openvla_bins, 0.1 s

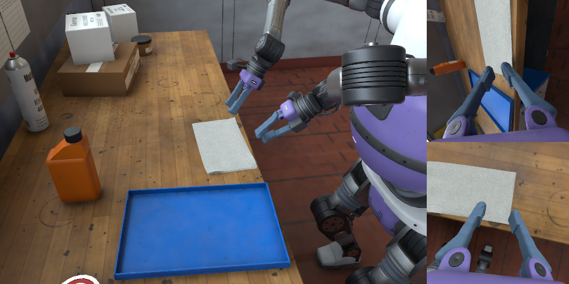R 61 -117 1104, -52 79 33, -14 -46 88, 46. L 140 -20 970, -74 50 45, 65 39 65, 15. Camera 645, 0 -80 -60

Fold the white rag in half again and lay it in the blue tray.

119 128 123 137 135 115 173 124 125 131 139 116 116 139
